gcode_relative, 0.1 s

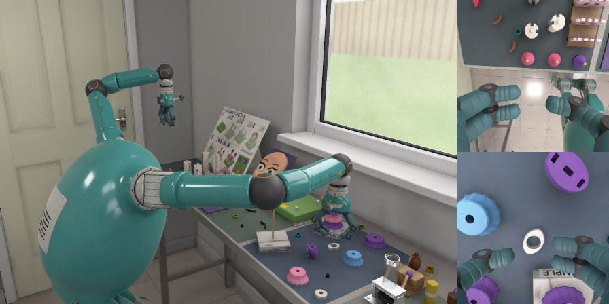R 553 -459 45, -2 -1 -100, -44 90 0, 38, tips 0 -28 130, 12 27 130, -12 27 131. L 347 370 261, 0 0 -100, 0 -100 0, 26, tips 0 22 129, 12 -21 130, -12 -21 130. Base. Camera -289 -1266 675, 48 83 -30, 86 -50 -1

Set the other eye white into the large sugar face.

T1 G91 G1 X1.7 Y0.9 Z-6.1 A-0.2 B-0.1 C-0.3 S38.3
T2 G91 G1 X0.0 Y0.0 Z0.0 A0.0 B0.0 C0.0 S25.8
